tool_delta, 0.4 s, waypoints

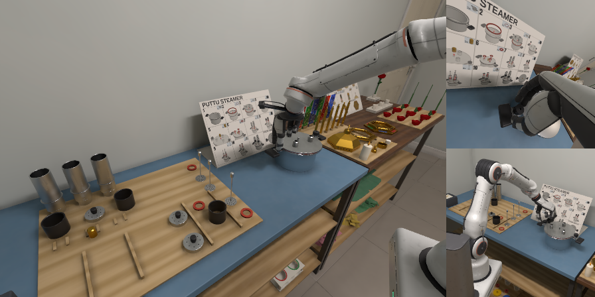R 240 439 801, 0 100 0, 15 0 99, 36, tips 21 38 176, 34 95 178, 8 96 178, -14 58 92, -31 57 82. Base. Camera 571, 1 50 86, 100 -2 0

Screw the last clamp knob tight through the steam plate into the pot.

R494500500501500457500t500500500i499500500m500500500r500500501l500499501
